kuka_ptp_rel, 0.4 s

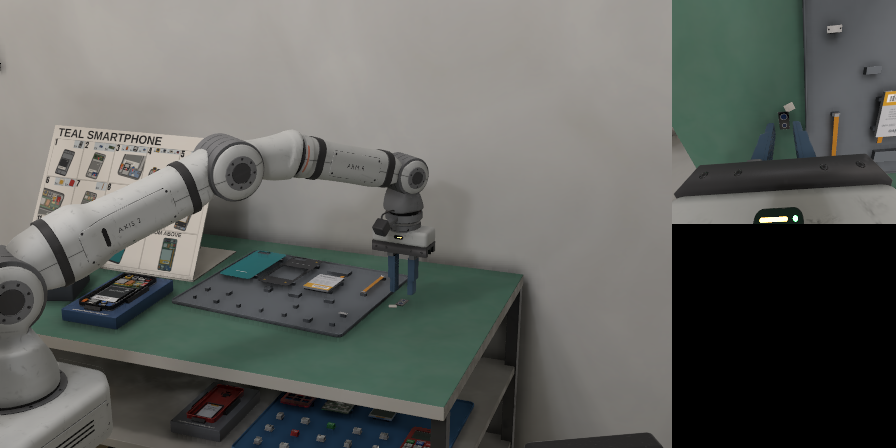R joints 32 66 40 0 73 -29, 694 -395 835, 0 0 -100, 5 100 0, 25. Torso joints 432. Base. Camera -952 -996 1539, 87 39 -31, 41 -91 -1

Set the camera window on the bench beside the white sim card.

PTP_REL {A1 -0.01, A2 1.23, A3 0.65, A4 0.00, A5 -1.87, A6 0.01}
